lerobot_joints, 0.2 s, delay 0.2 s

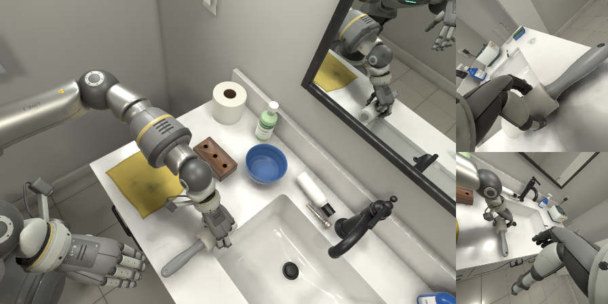R joints 148 17 -84 108 -100 96 -90, 607 52 233, 0 0 -100, 100 0 0, 81, tips 13 -10 103, 18 89 104, 3 90 105, -11 90 102, -24 88 86. L joints -51 135 77 85 100 -45 -7, 780 168 29, 0 0 -100, -72 69 0, 46, tips 13 -10 104, 20 -68 105, 5 -69 105, -8 -34 52, -18 -34 47. Torso joints 126. Camera 760 -15 743, 4 52 -85, 99 11 11
{"right_j1.pos": 147.7, "right_j2.pos": 17.5, "right_j3.pos": -83.6, "right_j4.pos": 108.2, "right_j5.pos": -99.6, "right_j6.pos": 96.2, "right_j7.pos": -90.4, "right_grip.pos": 100, "right_thumb_x.pos": 12.5, "right_thumb_y.pos": -10.3, "right_thumb_z.pos": 103.3, "right_index_x.pos": 17.8, "right_index_y.pos": 89.0, "right_index_z.pos": 104.3, "right_middle_x.pos": 3.3, "right_middle_y.pos": 89.6, "right_middle_z.pos": 105.3, "right_ring_x.pos": -10.6, "right_ring_y.pos": 89.9, "right_ring_z.pos": 102.2, "right_little_x.pos": -23.7, "right_little_y.pos": 87.8, "right_little_z.pos": 85.8, "left_j1.pos": -51.3, "left_j2.pos": 134.8, "left_j3.pos": 77.0, "left_j4.pos": 84.7, "left_j5.pos": 99.5, "left_j6.pos": -45.3, "left_j7.pos": -7.1, "left_grip.pos": 57, "left_thumb_x.pos": 12.9, "left_thumb_y.pos": -9.7, "left_thumb_z.pos": 104.4, "left_index_x.pos": 20.0, "left_index_y.pos": -68.4, "left_index_z.pos": 105.3, "left_middle_x.pos": 5.4, "left_middle_y.pos": -68.7, "left_middle_z.pos": 104.8, "left_ring_x.pos": -8.0, "left_ring_y.pos": -34.0, "left_ring_z.pos": 52.2, "left_little_x.pos": -17.6, "left_little_y.pos": -33.6, "left_little_z.pos": 47.4, "t1.pos": 125.7}

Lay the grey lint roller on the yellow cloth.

{"right_j1.pos": 147.7, "right_j2.pos": 17.5, "right_j3.pos": -83.6, "right_j4.pos": 108.2, "right_j5.pos": -99.7, "right_j6.pos": 96.1, "right_j7.pos": -90.4, "right_grip.pos": 100, "right_thumb_x.pos": 12.5, "right_thumb_y.pos": -10.3, "right_thumb_z.pos": 103.3, "right_index_x.pos": 17.8, "right_index_y.pos": 89.0, "right_index_z.pos": 104.3, "right_middle_x.pos": 3.3, "right_middle_y.pos": 89.6, "right_middle_z.pos": 105.3, "right_ring_x.pos": -10.6, "right_ring_y.pos": 89.9, "right_ring_z.pos": 102.2, "right_little_x.pos": -23.7, "right_little_y.pos": 87.8, "right_little_z.pos": 85.8, "left_j1.pos": -48.0, "left_j2.pos": 134.8, "left_j3.pos": 77.8, "left_j4.pos": 84.5, "left_j5.pos": 101.7, "left_j6.pos": -48.6, "left_j7.pos": -7.2, "left_grip.pos": 39, "left_thumb_x.pos": 13.5, "left_thumb_y.pos": -27.9, "left_thumb_z.pos": 101.6, "left_index_x.pos": 19.6, "left_index_y.pos": -59.1, "left_index_z.pos": 104.6, "left_middle_x.pos": 5.3, "left_middle_y.pos": -59.3, "left_middle_z.pos": 103.2, "left_ring_x.pos": -8.0, "left_ring_y.pos": -34.0, "left_ring_z.pos": 50.2, "left_little_x.pos": -17.6, "left_little_y.pos": -33.6, "left_little_z.pos": 45.4, "t1.pos": 126.0}
